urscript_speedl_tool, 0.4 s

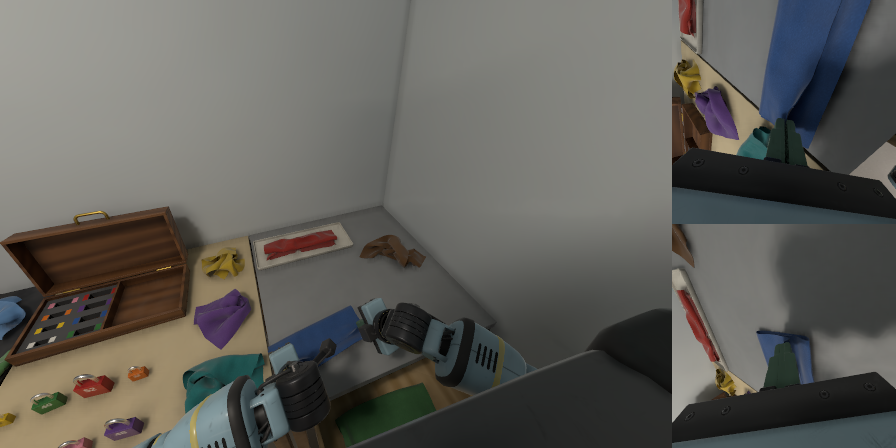R 68 606 364, -33 79 51, 42 61 -67, 0. L -121 607 259, -34 78 52, 41 62 -67, 2. Base. Head -17 37. Camera 1457, 0 60 80, 100 0 0

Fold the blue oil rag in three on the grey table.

speedl(in_tool([0.000, 0.000, 0.000, 0.00, 0.00, 0.00]), a=5) # right
rq_move(255) # right
speedl(in_tool([0.001, 0.018, -0.014, 0.12, 0.00, 0.00]), a=5) # left
rq_move(248) # left
set_base([0.000, 0.000, 0.000])
set_head([0.00, 0.00])
